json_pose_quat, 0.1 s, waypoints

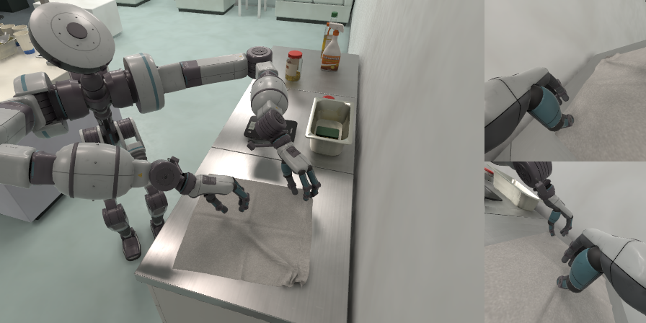R 734 269 57, 14 32 -94, 40 85 35, 36, tips 21 30 153, 30 86 155, 6 86 155. L 780 505 44, 37 6 -93, -91 -17 -37, 36, tips 22 -29 153, 30 -86 154, 6 -86 155. Camera 1319 -6 805, -67 36 -66, 47 88 0
{"right": {"position": [0.734, 0.269, 0.057], "rotation": [0.036, 0.212, 0.961, 0.174], "gripper": 0.036, "thumb": [0.021, 0.030, 0.153], "index": [0.030, 0.086, 0.155], "middle": [0.006, 0.086, 0.155]}, "left": {"position": [0.780, 0.505, 0.044], "rotation": [0.144, -0.756, 0.627, -0.123], "gripper": 0.036, "thumb": [0.022, -0.029, 0.153], "index": [0.030, -0.086, 0.154], "middle": [0.006, -0.086, 0.155]}}

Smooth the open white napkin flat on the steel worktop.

{"right": {"position": [0.727, 0.269, 0.034], "rotation": [0.041, 0.205, 0.962, 0.174], "thumb": [0.021, 0.029, 0.153], "index": [0.030, 0.087, 0.155], "middle": [0.006, 0.087, 0.155]}, "left": {"position": [0.780, 0.505, 0.031], "rotation": [0.143, -0.756, 0.627, -0.124], "index": [0.031, -0.087, 0.154]}}
